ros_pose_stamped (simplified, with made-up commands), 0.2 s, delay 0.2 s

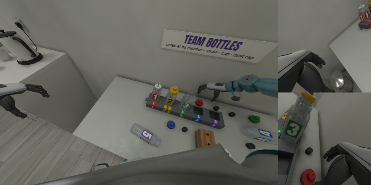R 421 -533 103, -1 0 -100, 88 47 -1, 76, tips 15 1 125, 21 92 126, 4 92 126. L 397 373 293, 0 0 -100, -90 43 0, 85, tips 15 3 124, 21 -97 125, 4 -97 125. Base. Camera 127 -13 621, 61 -11 -78, -18 -98 0
right_pose: {position: {x: 0.4208, y: -0.5326, z: 0.1025}, orientation: {x: -0.514, y: -0.858, z: 0.001, w: 0.005}}
right_gripper: {position: 0.0763}
right_thumb: {thumb_x: 0.0149, thumb_y: 0.0009, thumb_z: 0.1246}
right_index: {index_x: 0.0210, index_y: 0.0922, index_z: 0.1255}
right_middle: {middle_x: 0.0044, middle_y: 0.0922, middle_z: 0.1258}
left_pose: {position: {x: 0.3973, y: 0.3730, z: 0.2928}, orientation: {x: 0.534, y: -0.846, z: 0.002, w: 0.000}}
left_gripper: {position: 0.0847}
left_thumb: {thumb_x: 0.0152, thumb_y: 0.0031, thumb_z: 0.1244}
left_index: {index_x: 0.0210, index_y: -0.0967, index_z: 0.1255}
left_middle: {middle_x: 0.0042, middle_y: -0.0965, middle_z: 0.1252}
base: {forward: 0.0000, left: 0.0000, turn_left: 0.000}

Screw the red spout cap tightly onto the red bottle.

right_pose: {position: {x: 0.4211, y: -0.5362, z: 0.0679}, orientation: {x: -0.500, y: -0.866, z: 0.001, w: -0.005}}
right_gripper: {position: 0.0769}
right_thumb: {thumb_x: 0.0151, thumb_y: 0.0008, thumb_z: 0.1245}
right_index: {index_x: 0.0217, index_y: 0.0925, index_z: 0.1254}
right_middle: {middle_x: 0.0043, middle_y: 0.0922, middle_z: 0.1258}
left_gripper: {position: 0.0845}
left_thumb: {thumb_x: 0.0155, thumb_y: 0.0028, thumb_z: 0.1248}
left_index: {index_x: 0.0210, index_y: -0.0968, index_z: 0.1255}
left_middle: {middle_x: 0.0042, middle_y: -0.0971, middle_z: 0.1252}
